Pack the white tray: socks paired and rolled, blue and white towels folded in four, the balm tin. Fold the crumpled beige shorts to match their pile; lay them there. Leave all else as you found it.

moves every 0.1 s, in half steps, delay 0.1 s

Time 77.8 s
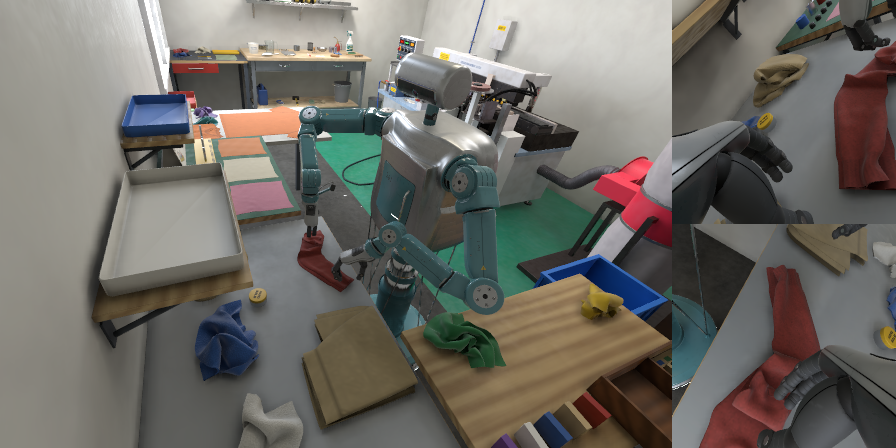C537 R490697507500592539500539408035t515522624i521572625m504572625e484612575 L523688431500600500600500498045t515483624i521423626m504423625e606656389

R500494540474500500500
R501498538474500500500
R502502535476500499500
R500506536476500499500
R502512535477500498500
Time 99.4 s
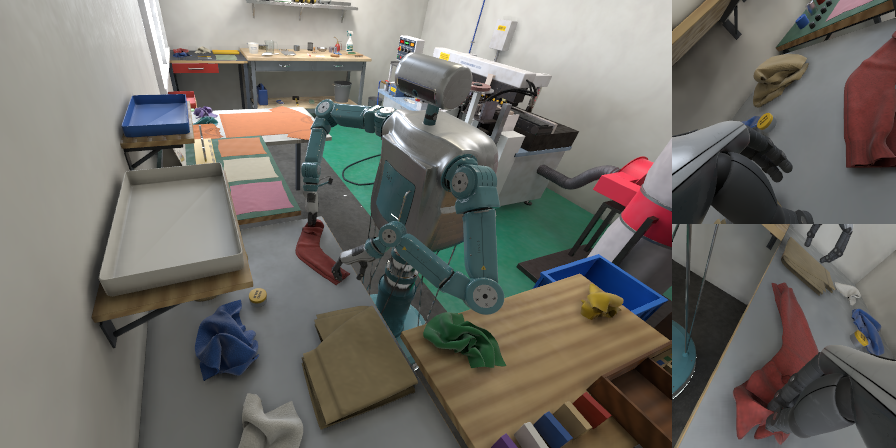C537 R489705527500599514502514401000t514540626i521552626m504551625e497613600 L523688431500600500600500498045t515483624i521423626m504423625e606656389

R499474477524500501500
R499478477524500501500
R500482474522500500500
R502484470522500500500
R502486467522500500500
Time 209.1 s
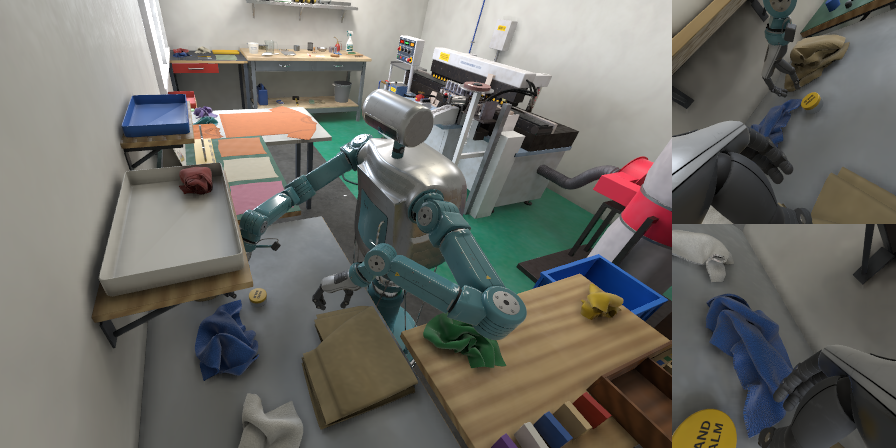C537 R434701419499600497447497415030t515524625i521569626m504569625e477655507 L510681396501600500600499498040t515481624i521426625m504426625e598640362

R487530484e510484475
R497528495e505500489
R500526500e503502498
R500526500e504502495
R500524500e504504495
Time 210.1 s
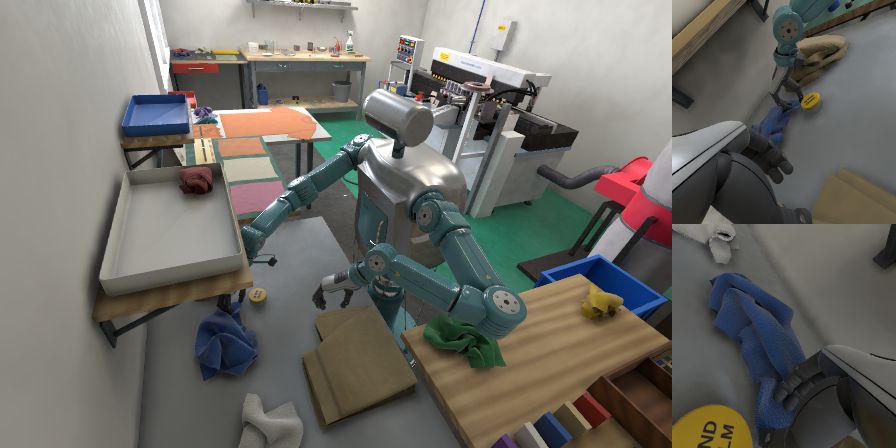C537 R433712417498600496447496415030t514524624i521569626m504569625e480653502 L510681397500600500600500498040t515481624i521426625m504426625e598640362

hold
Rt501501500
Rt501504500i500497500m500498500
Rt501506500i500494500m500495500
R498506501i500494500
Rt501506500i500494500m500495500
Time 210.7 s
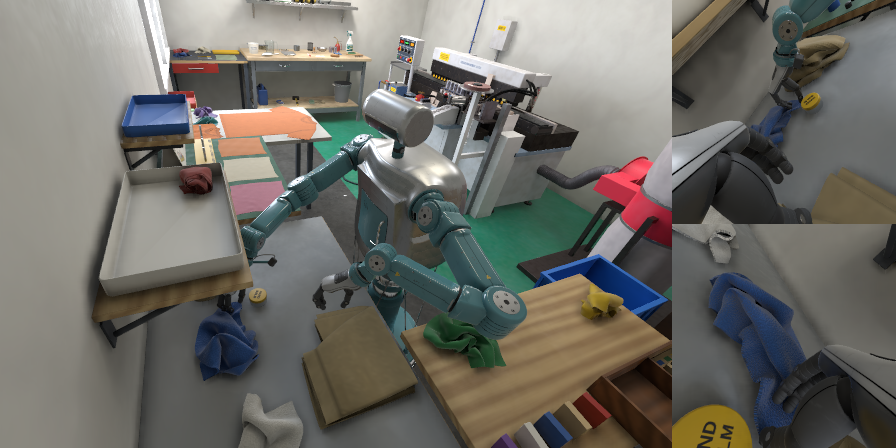C537 R433712417498600497447496415023t515527625i521565626m504565625e480653502 L510681396500600500600500498040t515481624i521426625m504426625e598640362

Rt500505500i500493500m500495500
R501506502t500505500i500493500m500495500
Rt500506499i500493499m500495500
Rt500506500i500493499m500495500
Rt500505500i500493500m500495500
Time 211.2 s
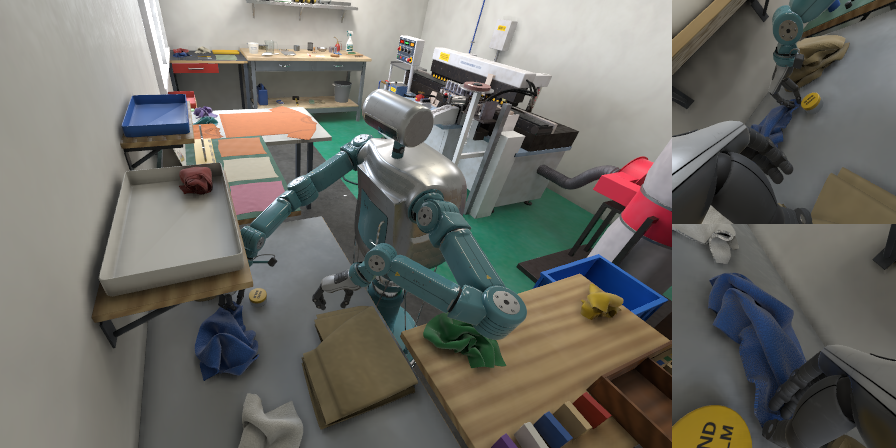C537 R433712417498600496447496415008t515534624i521555626m504558625e479653502 L510681396501600500600499498040t515481624i521426625m504426625e598640362

Rt500505500m500495500
Rt500506500i500493499m500495500
Rt500506500m500495500
Rt500507500m500495500
Rt500503499m500494500
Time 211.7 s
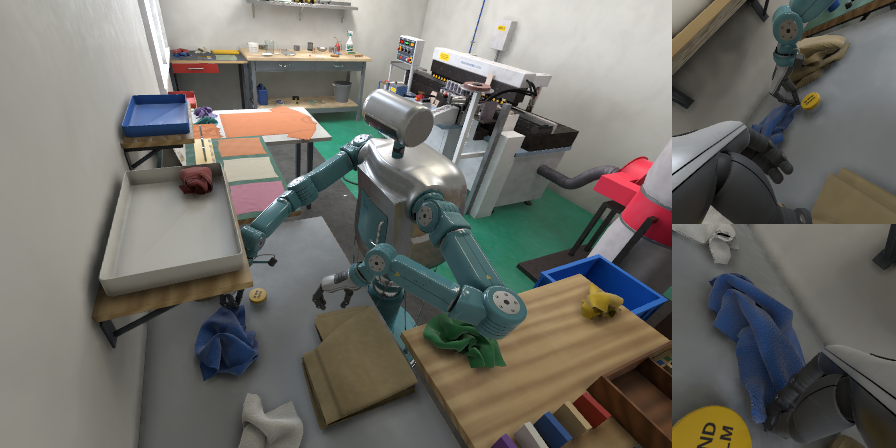C537 R433712417497600496447496415000t515538626i522548625m504553626e479653502 L510681396500600500600500498040t515481624i521426625m504426625e598640362

Rt501510497i499498499m500496498
Rt502523491i498489495m501492495
Rt504534484i497483491m501489493
Rt504536482i498481490m501487493
hold
R501504502
R506492501e487492513
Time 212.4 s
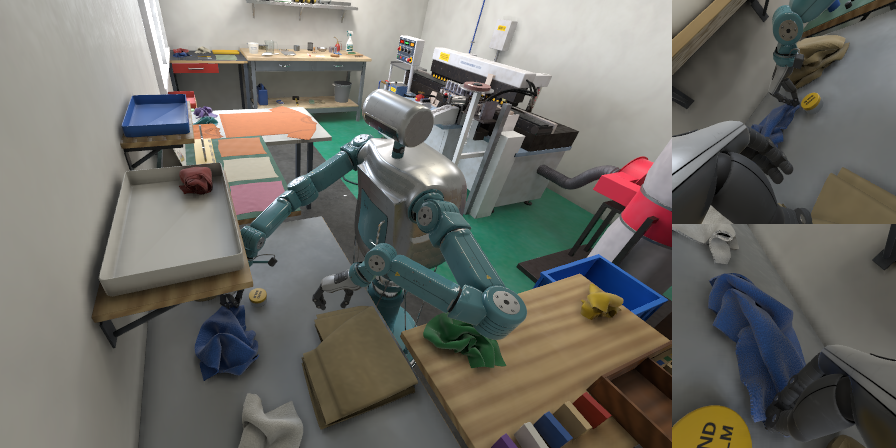C537 R433712417497600496447496415000t515539625i521545624m505552626e479653502 L510681396500600500600500498040t515481624i521426625m504426625e598640362

R514480503e476486525
R520470501498500501500e472484530
R524466501e477482530
R531466499496500501500e479482526
R537466497496500501500e482486524
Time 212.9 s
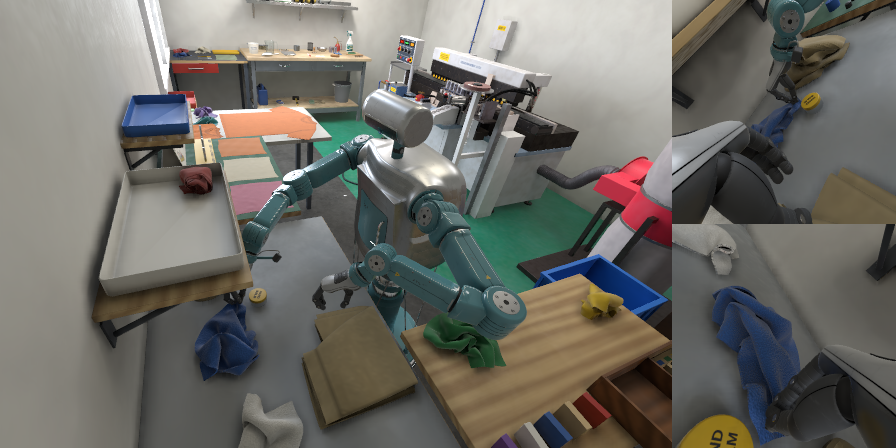C537 R437705417497600495447494415000t515539625i521546624m505553626e473649509 L510681396500600500600500498040t515481624i521426625m504426625e598640362

R542464494497500502500
R548464492497500502500
R549460491497500502500
R549456491496500501500
R546452494496500501500
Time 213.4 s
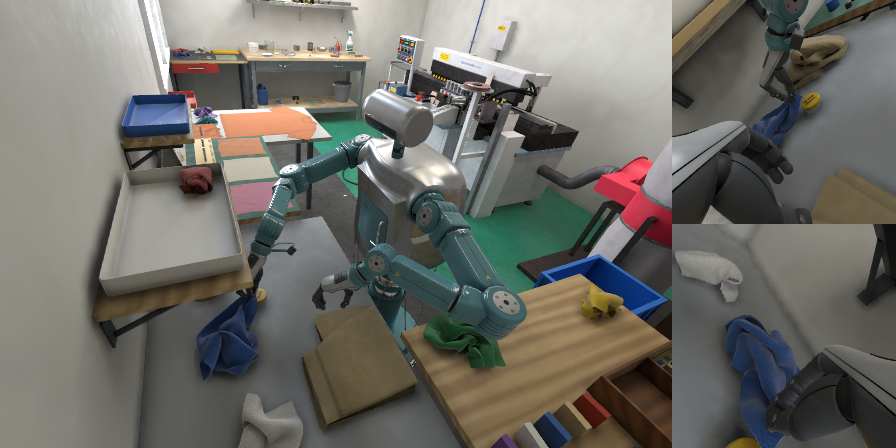C537 R448696415495600492447490416000t515540625i521546624m505553626e470647513 L510681396501600500600499498040t515481624i521426625m504426625e598640362

R544448495495500503500
R544442495495500503500
R546436494495500503500
R544434495495500503500e495468496
R543432496495498503500e495466496
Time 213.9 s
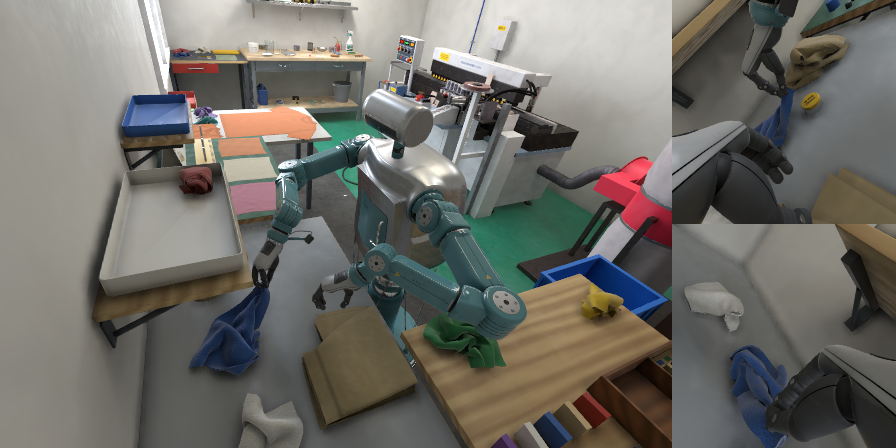C537 R461680414491599486447484417000t515540625i521546624m505553626e469641513 L510681396501600500600499498040t515481624i521426625m504426625e598640362

R539432501495498503500e496468498
R533434502495500503500e496470498
R528434506493500504500e496470501
R526434507493500504500e497472502
R523434509492500506500e496470505
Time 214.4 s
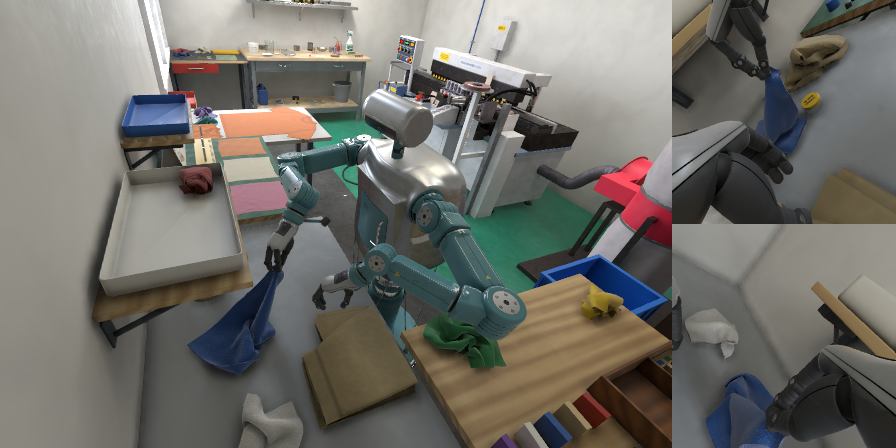C537 R470662414488597480449477417000t515540625i521546624m505553627e468633513 L510681396501600500600499498040t515481624i521426625m504426625e598640362

R520434508492500506500
R518434509493500504500
R517434508492500503500
R517436508493500504500
R515436509492500506500
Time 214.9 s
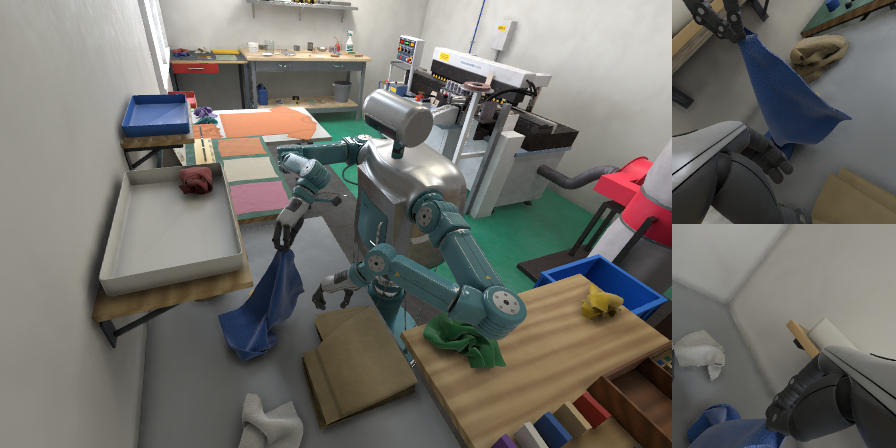C537 R475644416484595473450469420000t515540625i521546624m505553627e467625514 L510681396501600500600499498040t515481624i521426625m504426625e598640362

R515436509492500506500
R513438508493500504500e502462503
R513438508493500504500
R510440512492500506500
R508444516492500506500
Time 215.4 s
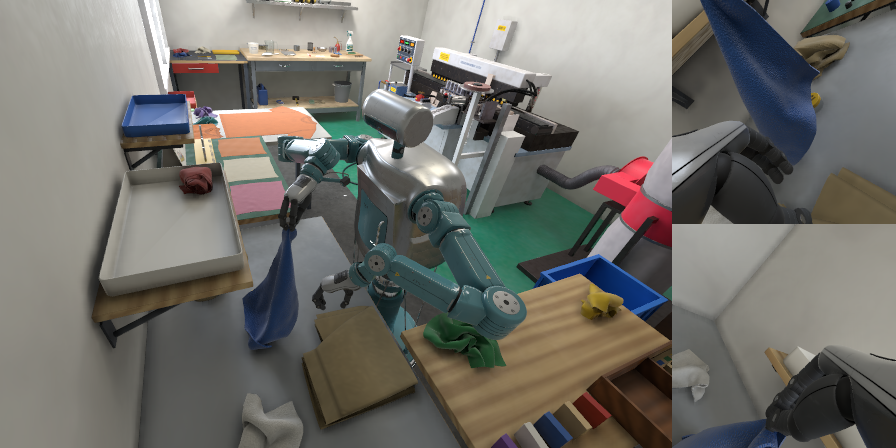C537 R479627418479592467451461422000t515540625i521546624m505553627e468616515 L510681396501600500600499498040t515481624i521426625m504426625e598640362

R507444517492500506500
R507444517493500504500
R506444520493500504500
R504446521492500506500
R503446522492500506500
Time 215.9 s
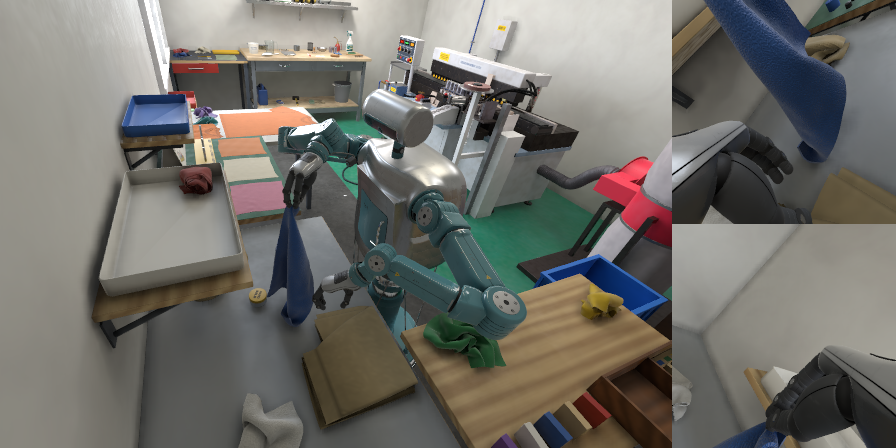C537 R481612423475588460453453425000t515540625i521546624m505553627e468610518 L510681396501600500600499498040t515481624i521426625m504426625e598640362

R502448525492500506500
R501452523493500504500e500474519
R500470514
R501488504498500501500
hold
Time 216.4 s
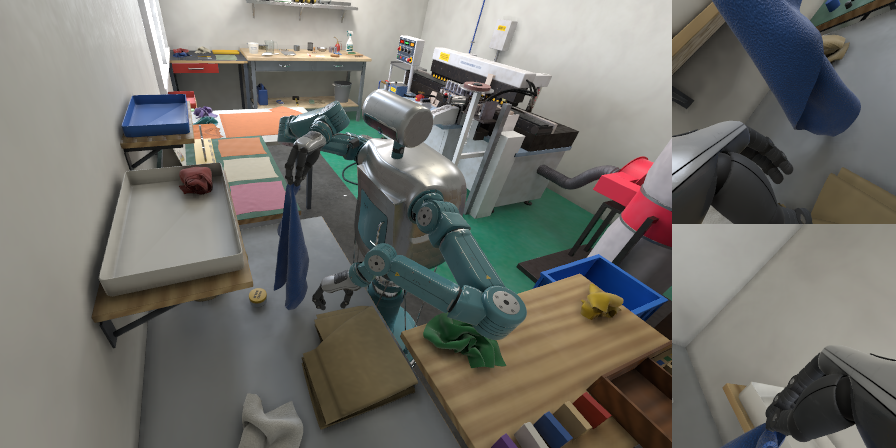C537 R481601428472585455455447428000t515540625i521546624m505553627e468606521 L510681396501600500600499498040t515481624i521426625m504426625e598640362

hold
hold
hold
hold
hold
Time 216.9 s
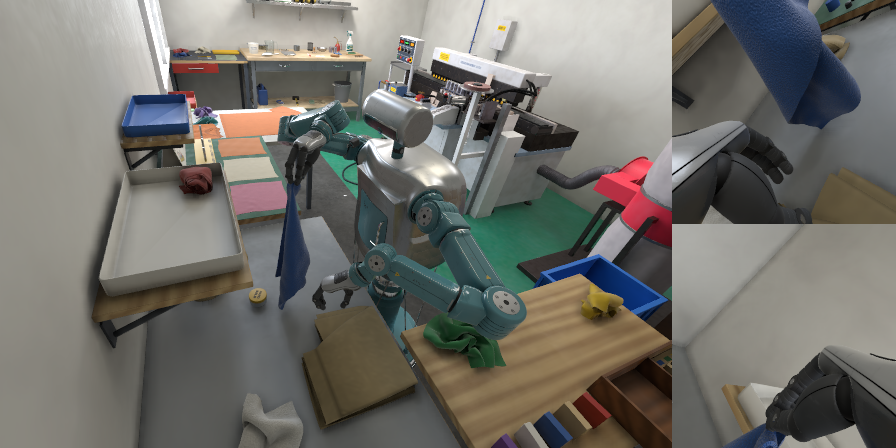C537 R481601428472585455455447428000t515540625i521546624m505553627e467606521 L510681396501600500600499498040t515481624i521426625m504426625e598640362

hold
hold
hold
hold
hold
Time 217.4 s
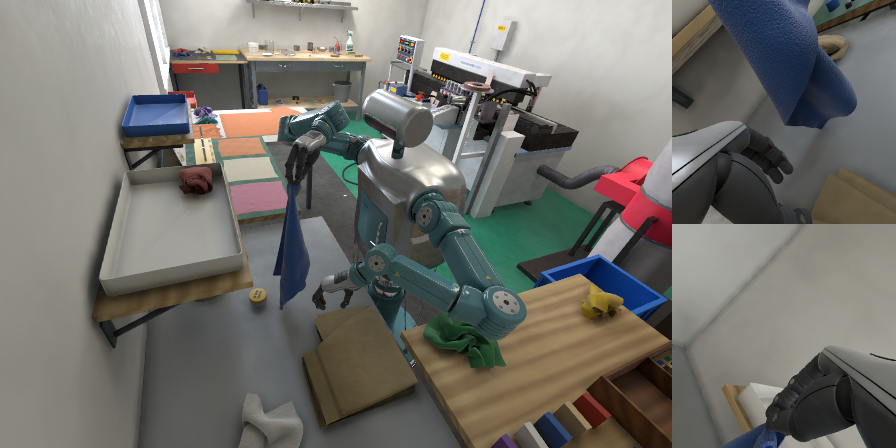C537 R481601428472585455455447428000t515540625i521546624m505553627e467606521 L510681396501600500600499498040t515481624i521426625m504426625e598640362

hold
hold
hold
hold
hold
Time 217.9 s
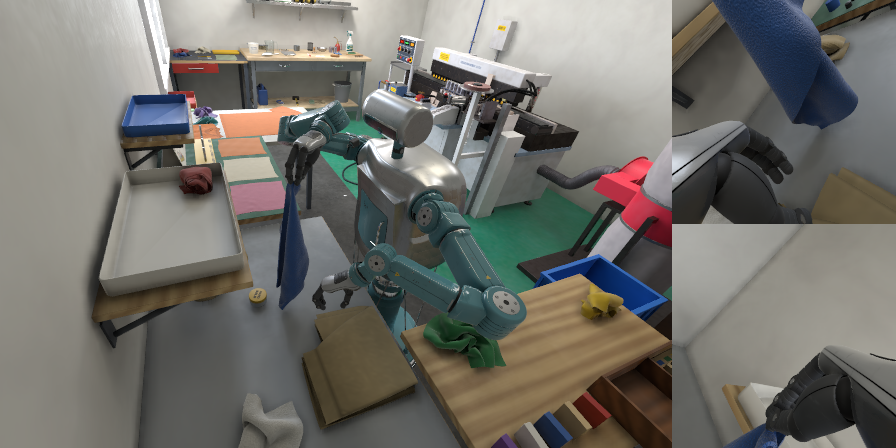C537 R481601428472585455455447428000t515540625i521546624m505553627e468606521 L510681396501600500600499498040t515481624i521426625m504426625e598640362

hold
hold
hold
hold
hold
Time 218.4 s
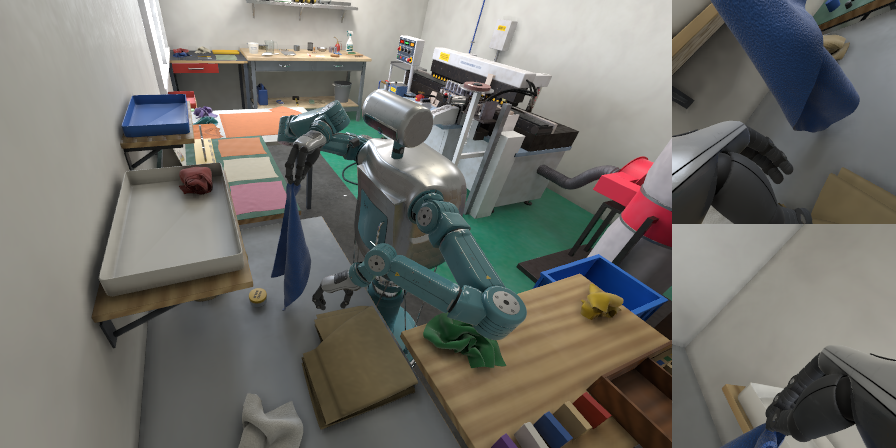C537 R481601428472585455455447428000t515540625i521546624m505553627e467606521 L510681396501600500600499498040t515481624i521426625m504426625e598640362

hold
hold
hold
hold
hold
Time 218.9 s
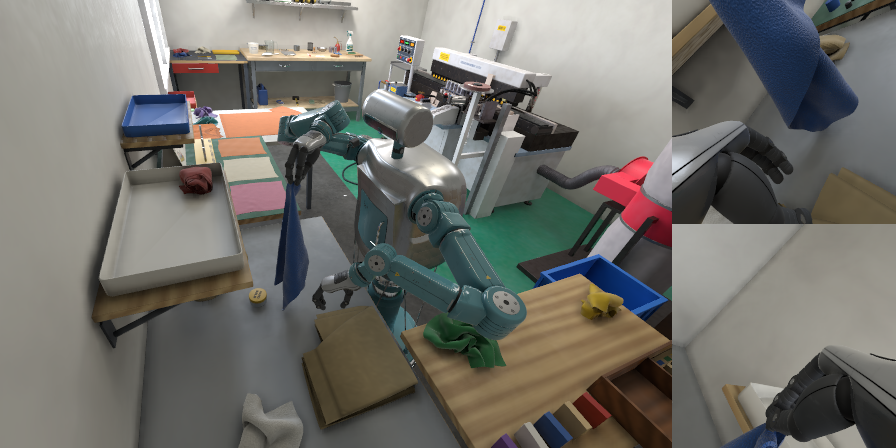C537 R481601428472585455455447428000t515540625i521546624m505553627e467606521 L510681396501600500600499498040t515481624i521426625m504426625e598640362

hold
hold
hold
hold
hold
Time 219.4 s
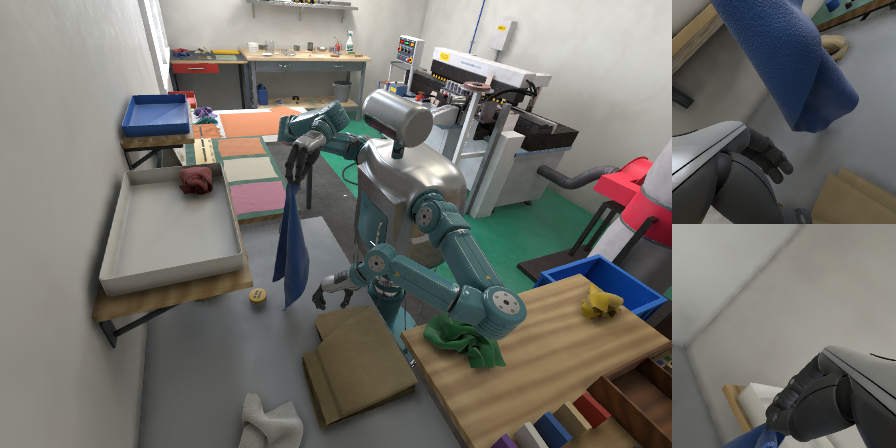C537 R481601428472585455455447428000t515540625i521546624m505553627e467606521 L510681396501600500600499498040t515481624i521426625m504426625e598640362

hold
hold
hold
hold
hold
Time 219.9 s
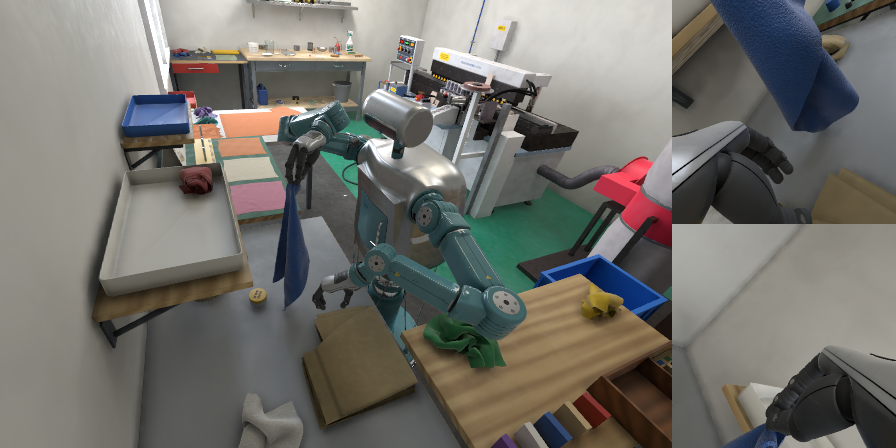C537 R481601428472585455455447428000t515540625i521546624m505553627e467606521 L510681396501600500600499498040t515481624i521426625m504426625e598640362

hold
hold
hold
hold
hold
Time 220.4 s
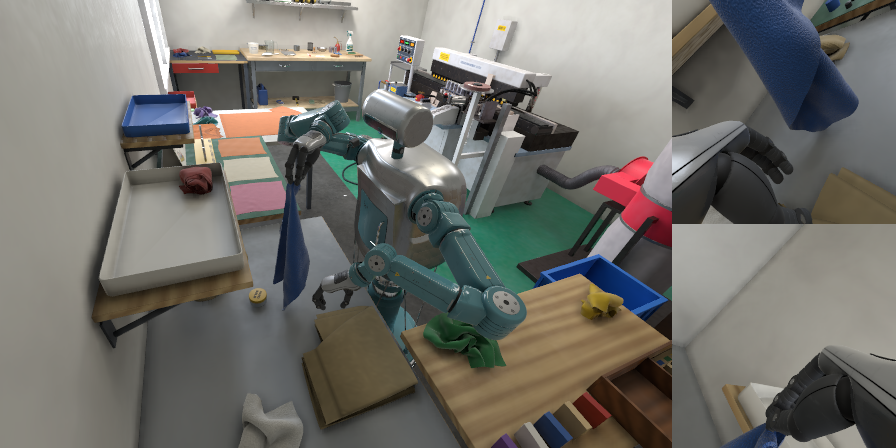C537 R481601428472585455455447428000t515540625i521546624m505553627e467606521 L510681396501600500600499498040t515481624i521426625m504426625e598640362

hold
hold
hold
hold
hold
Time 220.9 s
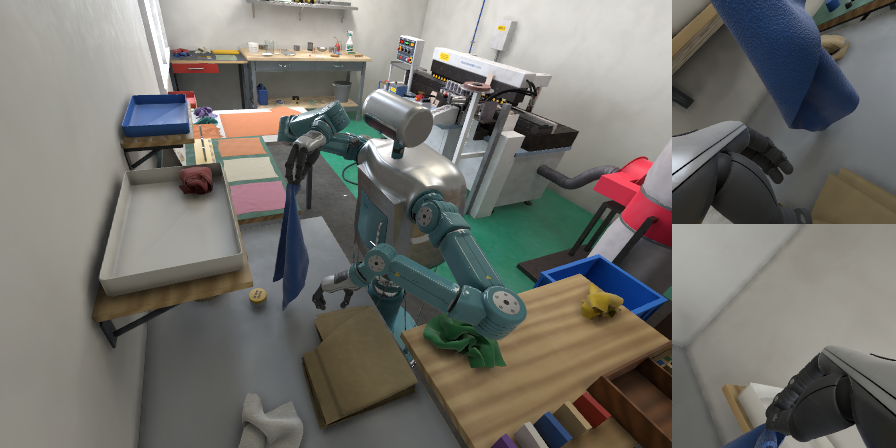C537 R481601428472585455455447428000t515540625i521546624m505553627e467606521 L510681396501600500600499498040t515481624i521426625m504426625e598640362

hold
hold
hold
hold
hold
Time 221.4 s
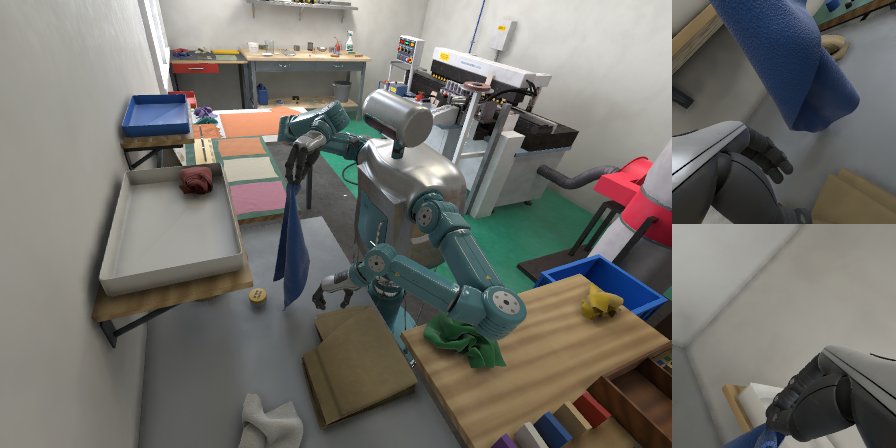C537 R481601428472585455455447428000t515540625i521546624m505553627e467606521 L510681396501600500600499498040t515481624i521426625m504426625e598640362

hold
hold
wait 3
R499522503503500498500
R497546507505500497500
R497556509507500496500
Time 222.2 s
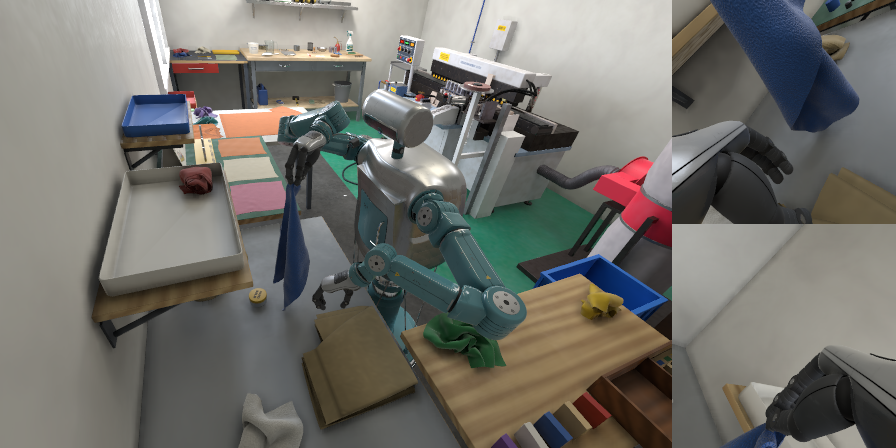C537 R481604428472586456455448427000t515540625i521546624m505553627e467608522 L510681396500600500600500498040t515481624i521426625m504426625e598640362

R496554512507498496500
R497552517507498496500
R496552519507500496500
R495552522507498496500
R494552528508494494500
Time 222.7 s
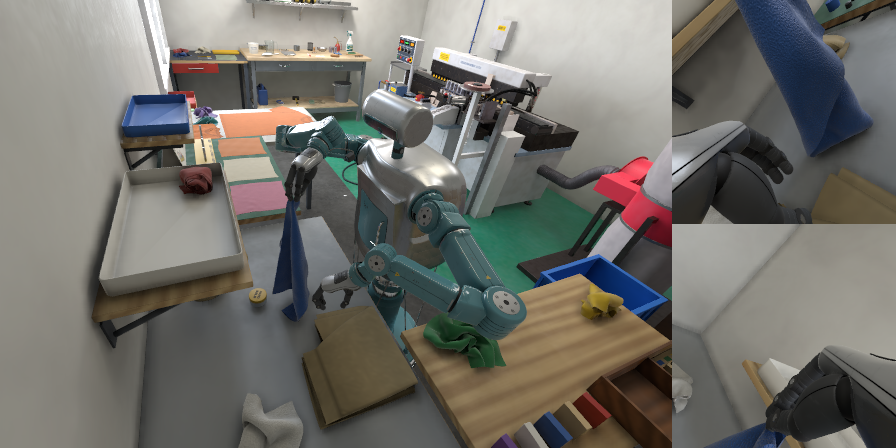C537 R480619432476589461453454424000t515540625i521546624m505553627e463617526 L510681396501600500600499498040t515481624i521426625m504426625e598640362

R494554535509490496500e487530542
R493554540508490497500e489530548
R492554546507492496500e489534555
R493552550508492494500
R492552553509492496500
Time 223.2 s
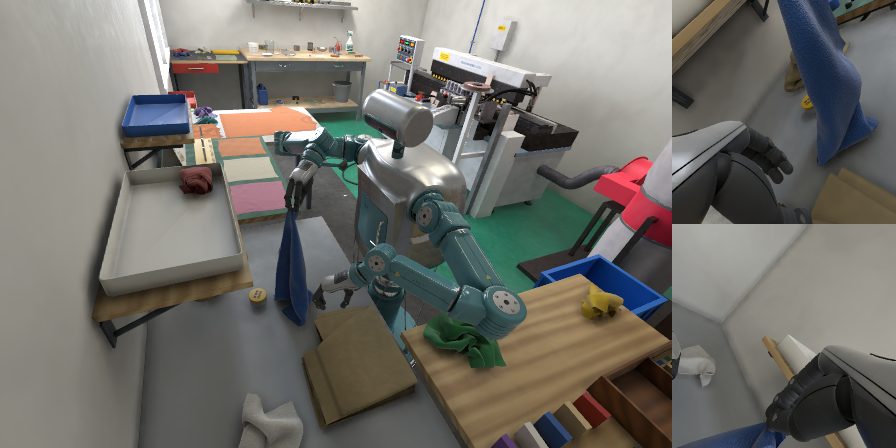C537 R478633443482592465458461418000t515540625i521546624m505553627e460626540 L510681396501600500600499498040t515481624i521426625m504426625e598640361

R490550554509492496500
R490546554508492494500
R490544554507492496500
R491542556508490497500
R491542556508492497500
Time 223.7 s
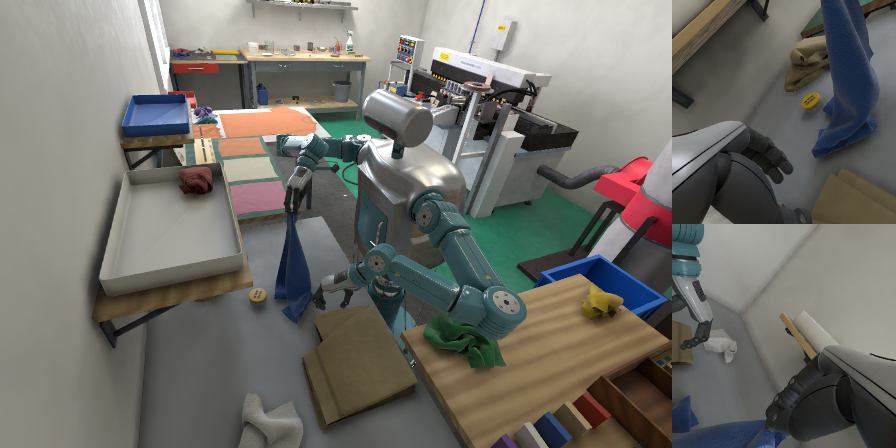C537 R476646458488595471463468412000t515540625i521546624m505553627e461634557 L510681396500600500600500497040t515481624i521426625m504426625e598640361

R490540557508492497500
R488540558506492498500
R488538561506492498500
R489538563505492497500
R490536564507492496500e539498580
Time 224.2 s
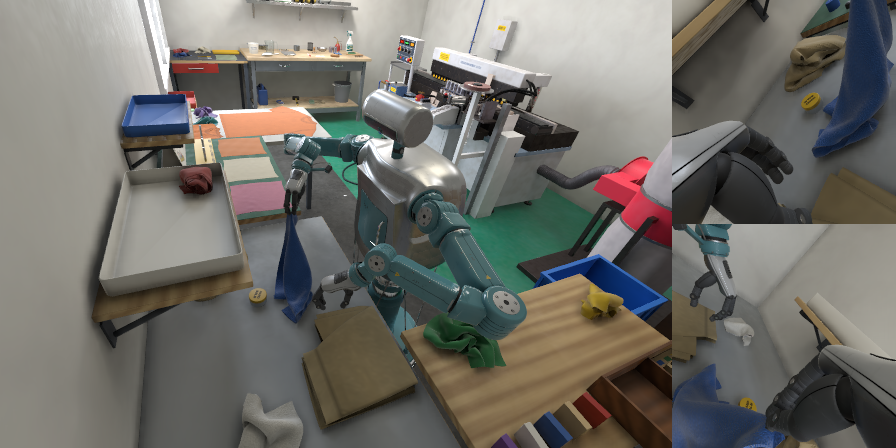C537 R473657474491597476470474408000t515540625i521546624m505553627e468639578 L510681396500600500600500497040t515481624i521426625m504426625e598640361

R488534565508492497500
R487532564506492498500
R487532564506492498500
R487530564506492498500
R489526563506494498500
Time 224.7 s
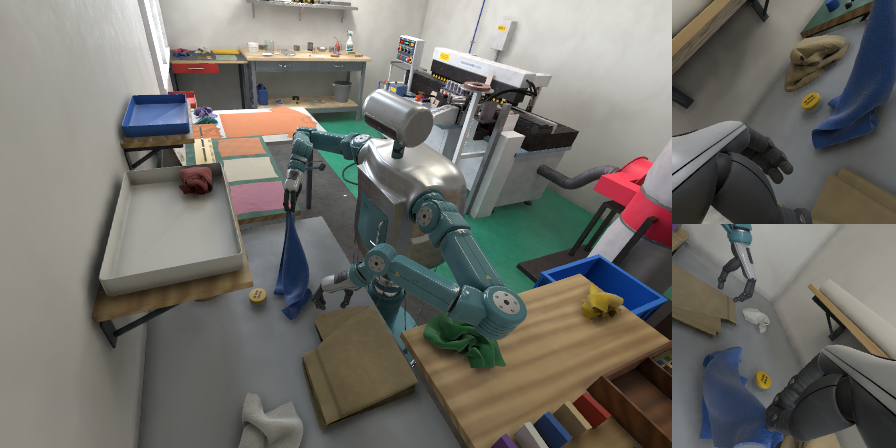C537 R470666491495598480476480405000t515540625i521546624m505553627e480637596 L510681396501600500600500498040t515481624i521426625m504426625e598640362

R489524563506494498500
R490524562506494498500
R490524562506496498500
R489522560504496499500
R489520560503496498500
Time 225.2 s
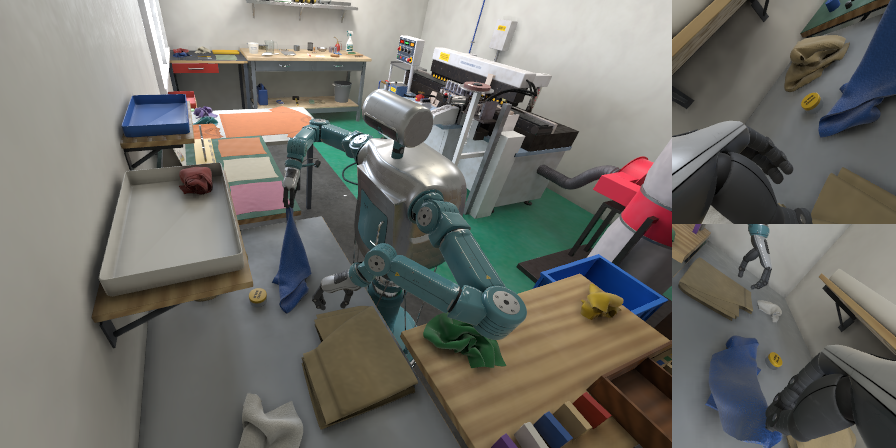C537 R467672508497599485481485403000t515540625i521546624m505553627e493632609 L510681396501600500600499498040t515481624i521426625m504426625e598640362

R490520562503494498500
R490518562504494499500
R489516560504496499500
R489514560504496499500
R491514556504496499500
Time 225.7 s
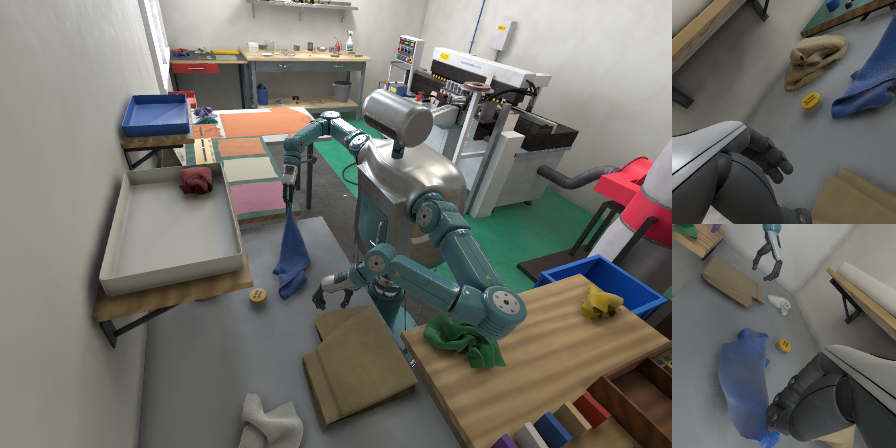C537 R464677524498599488485487402000t515540625i521546624m505553627e505626615 L510681396501600500600500498040t515481624i521426625m504426625e598640362

R495508537
R499502513502498499500
R498500501
hold
hold
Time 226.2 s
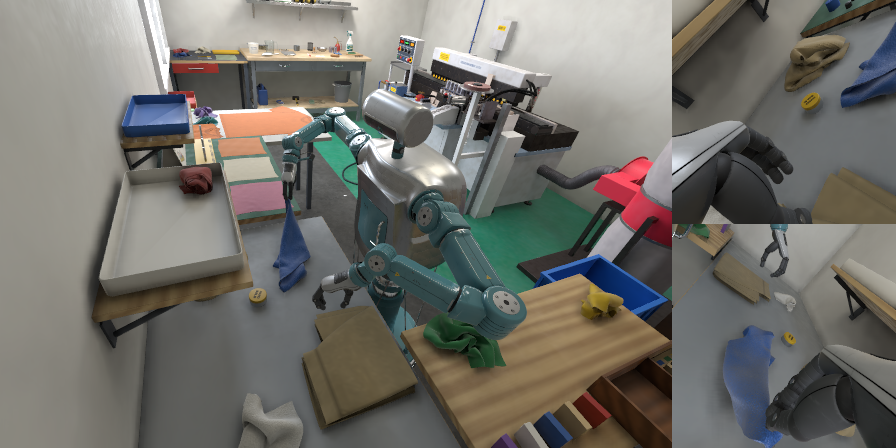C537 R464679530499599489487489401000t515540625i521546624m505553627e507624616 L510681396501600500600499498040t515481624i521426625m504426625e598640362

hold
hold
hold
hold
hold
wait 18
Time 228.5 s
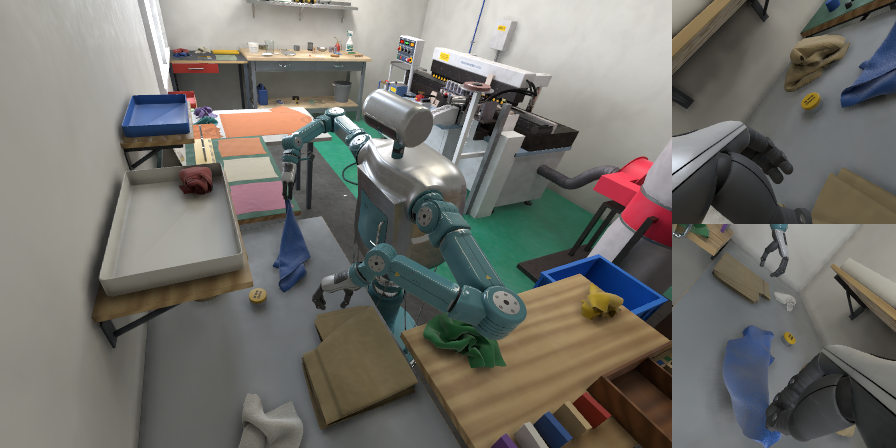C537 R464678530499599489487489401000t515540625i521546624m505553627e507624616 L510681396501600500600499498040t515481624i521426625m504426625e598640362

hold
hold
hold
hold
hold
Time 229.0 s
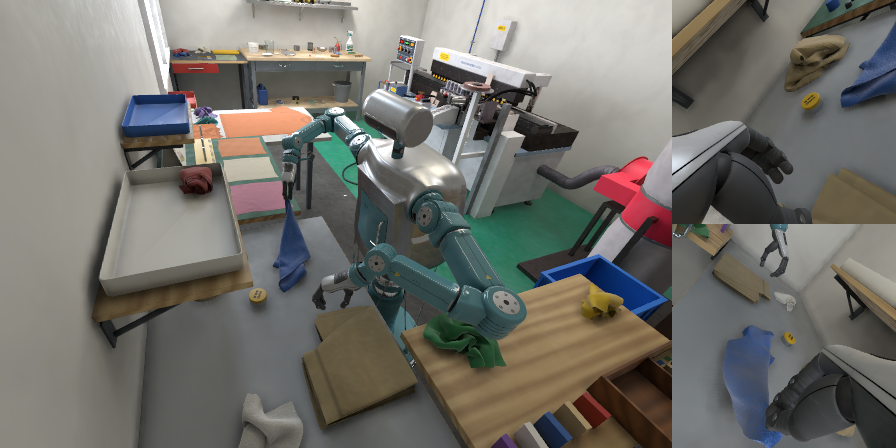C537 R464678530499599489487489401000t515540625i521546624m505553627e507624616 L510681396501600500600499498040t515481624i521426625m504426625e598640362

hold
hold
hold
hold
hold
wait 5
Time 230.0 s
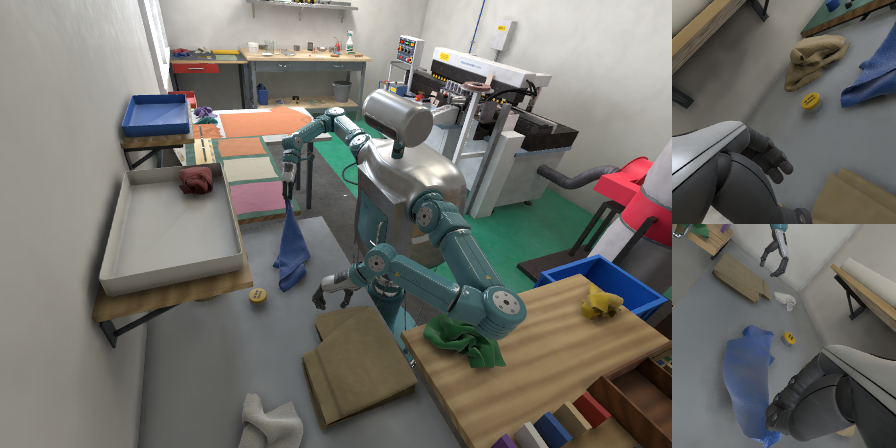C537 R464678530499599489487489401000t515540625i521546624m505553627e507624616 L510681396501600500600499498040t515481624i521426625m504426625e598640362

hold
hold
hold
hold
hold
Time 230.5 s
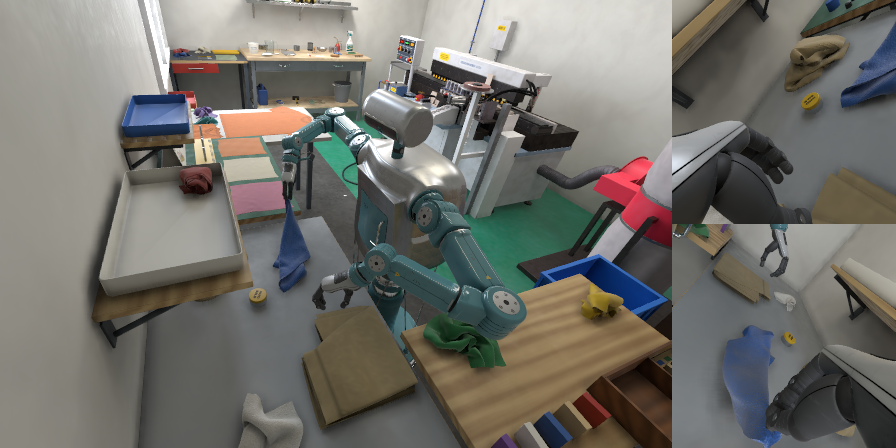C537 R464678530499599489487489401000t515540625i521546624m505553627e507624616 L510681396501600500600499498040t515481624i521426625m504426625e598640362

hold
hold
hold
hold
hold
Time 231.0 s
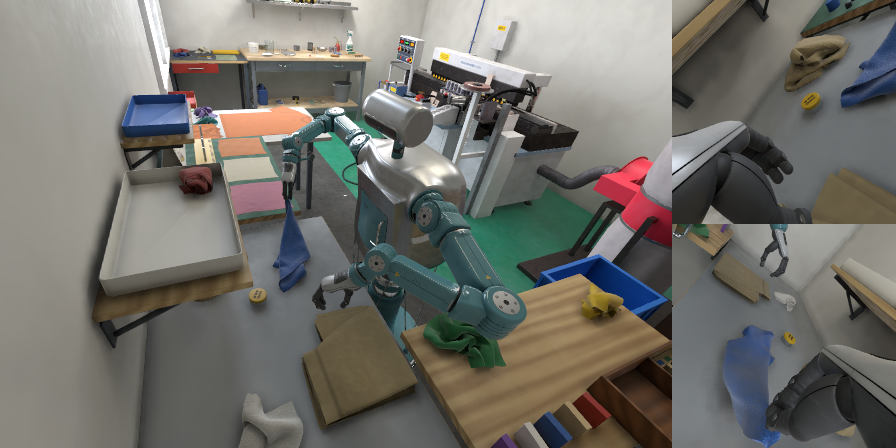C537 R464678530499599489487489401000t515540625i521546624m505553627e507624616 L510681396501600500600499498040t515481624i521426625m504426625e598640362

hold
hold
hold
hold
hold
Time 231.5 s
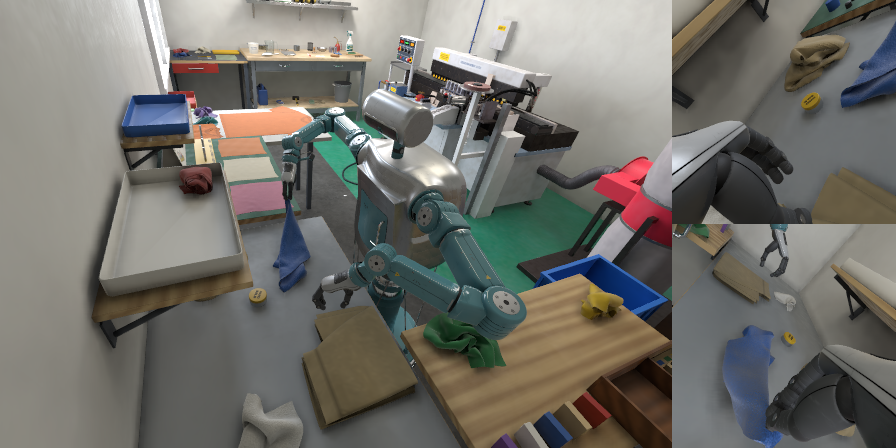C537 R464678530499599489487489401000t515540625i521546624m505553627e507624616 L510681396501600500600499498040t515481624i521426625m504426625e598640362

hold
hold
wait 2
R500502500 L500498500
L500494500
Re500494500 L500488500499500503500e504494502
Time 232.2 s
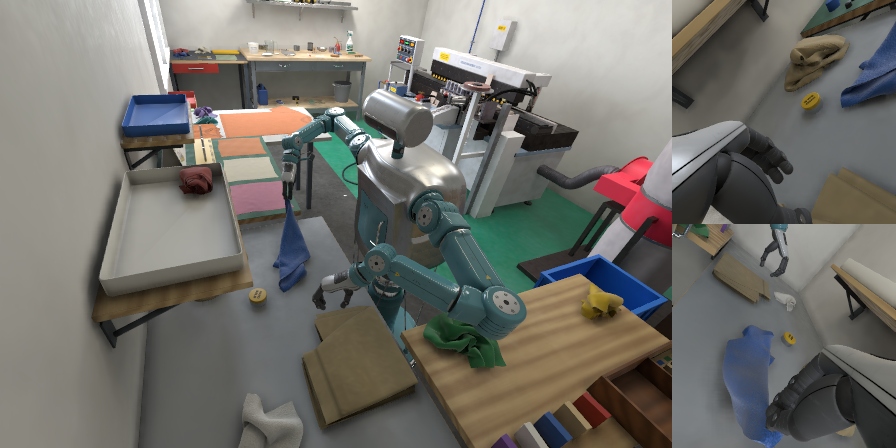C537 R464679530499599489487489401000t515540625i521546624m505553627e507624616 L510680396501600500600499498040t515481624i521426625m504426625e598640361

Re497488499 L500480500e505488504
R500502500e497482499 L501474502e501484504
Re496478498 L500470500e501480504
Re496476498 L500466500e501478504
Re496474498 L500462500e499476506
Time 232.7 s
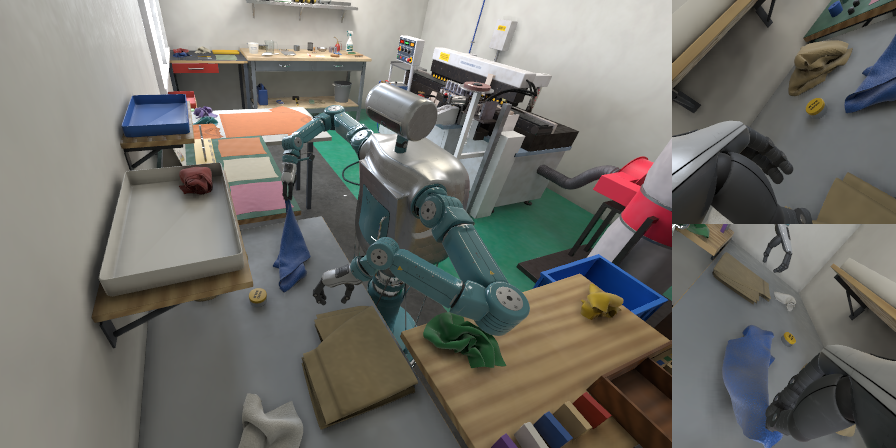C537 R464679530499599489487489401000t515540625i521546624m505553627e507621616 L510675397499600500600501498040t515481624i521426625m504426625e599636362

Re496474498 L500460500e499474506
Re495474496 L500460500e499472506
Re495474496 L500460500e499470506
Re495474496 L500462500e499470506
R500498500e497476495 L500464500e499472503
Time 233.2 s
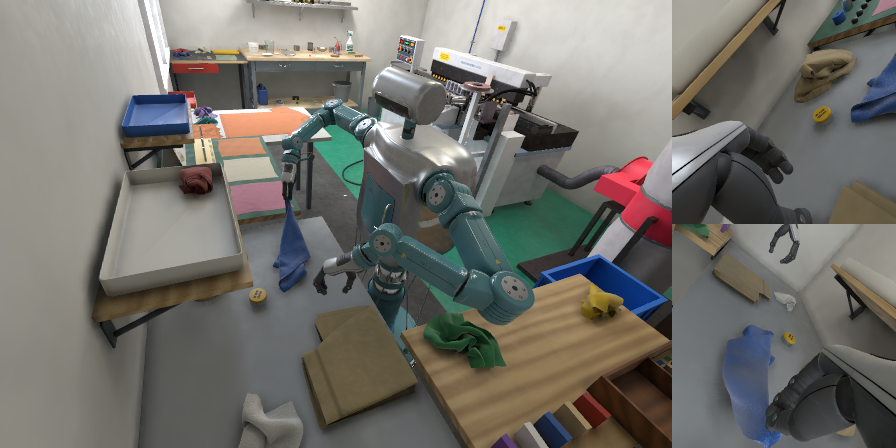C537 R464679530499599489487489401000t515540625i521546624m505553627e505613614 L510663397499600500600501497040t515481624i521426625m504426625e599627364

Re498480497 L500470500e499476503
R500498500e498484497 L499474498e499480503
Re499486498 L499480498e499484503
R500498500 L500488500e499490503
Le501496502
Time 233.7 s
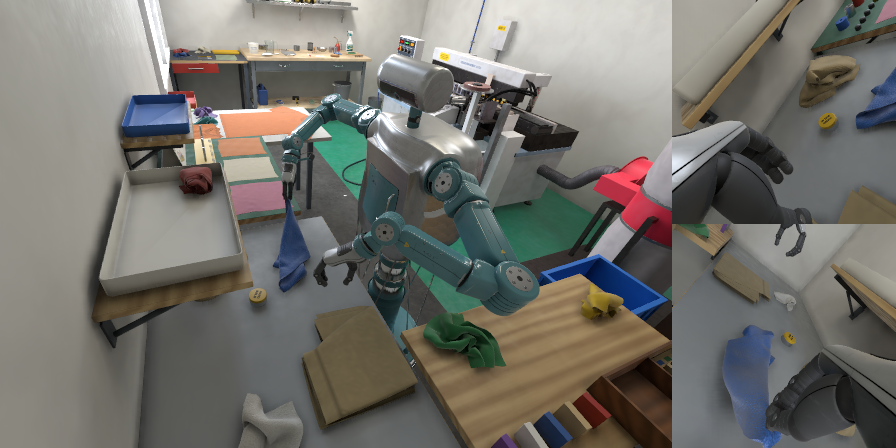C537 R464679530499599489487489401000t515540625i521546624m505553627e504609614 L510656396499600500600501498040t515481624i521426625m504426625e599623365

hold
hold
hold
hold
hold
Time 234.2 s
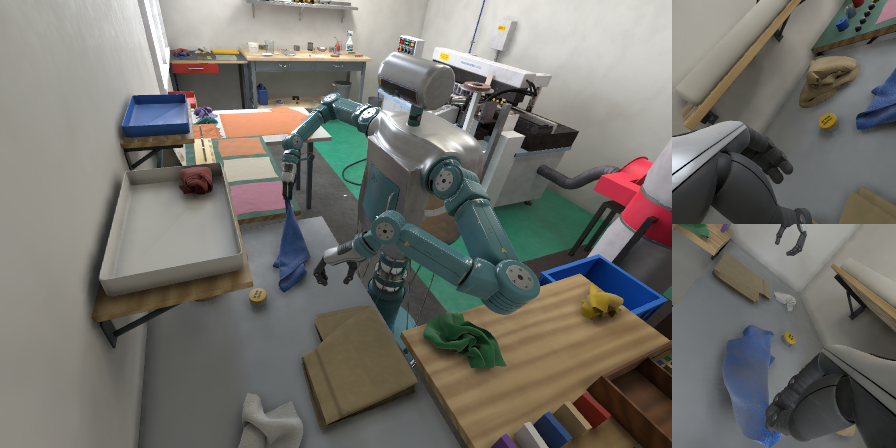C537 R463679530499599489487489401000t515540625i521546624m505553627e504608613 L510656396499600500600501498040t515481624i521426625m504426625e599622365

R497500499 B499500500
R495500496 B496499500
R490498492 B494499500
R487498492 B492498500
R485500488 B491498500
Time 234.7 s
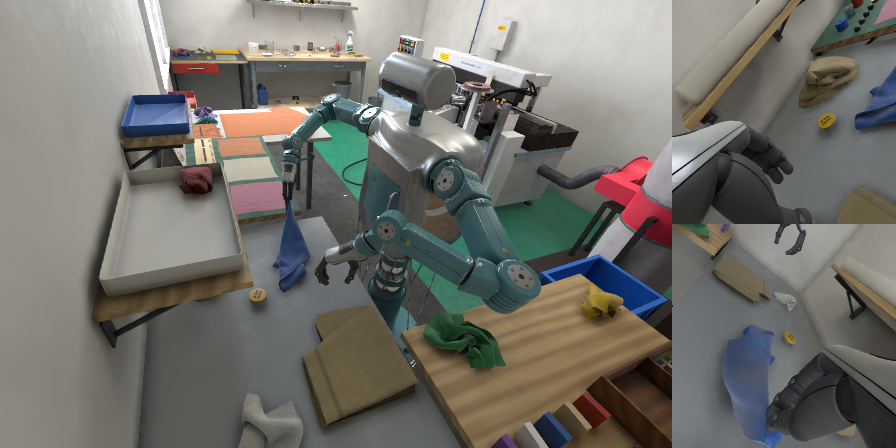C537 R464678530499599489487489401000t515540625i521546624m505553627e504609614 L511656397499600500600501498040t515481624i521426625m504426625e601622366

R481500486 B489497500
R478500485 B487497500
R477500484 B486497500
R477498484 B486497500
R475498483 B486497500
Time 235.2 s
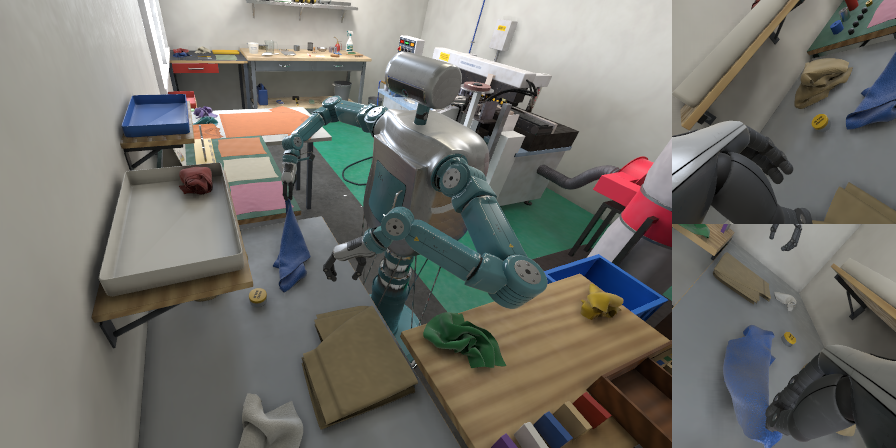C537 R464679531499599489487489401000t515540625i521546624m505553627e505612614 L517656401499600500600501498040t515481624i521426625m504426625e605622369

R473500482 B486497500
R475500483 B486496500
R477500484 B486496501
R478500485 B487497501
R478500485 B488498500
